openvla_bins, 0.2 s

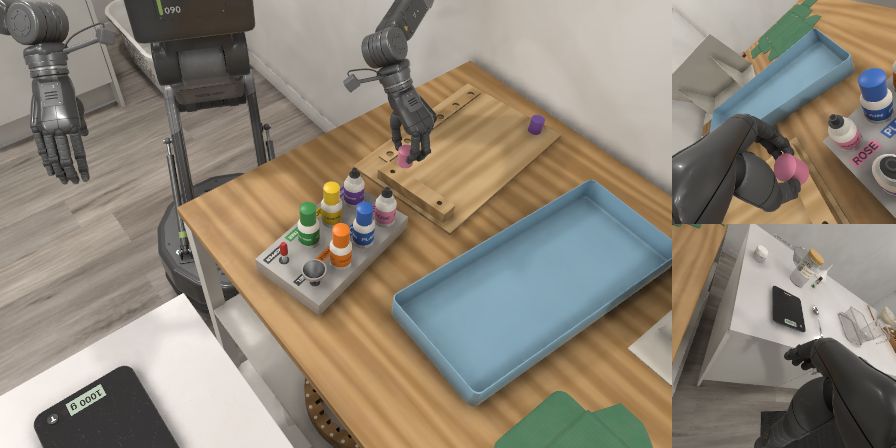R -450 -127 1098, -1 64 77, 22 75 -62, 96, tips 15 -12 123, 21 106 124, 4 106 125, -13 107 122, -28 104 102. L 150 -154 1320, 0 64 77, -63 -60 50, 27, tips 15 -25 124, 24 -66 126, 6 -67 125, -10 -43 56, -22 -42 51. Base. Camera 1081, 0 -64 -77

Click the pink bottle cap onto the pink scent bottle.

128 128 128 128 128 128 255 128 128 128 128 128 128 128 128 128 128 128 128 128 128 128 113 145 100 129 132 134 31 128 128 128 128 128 128 128 128 128 128 128 128 128 128 128 128 128 128
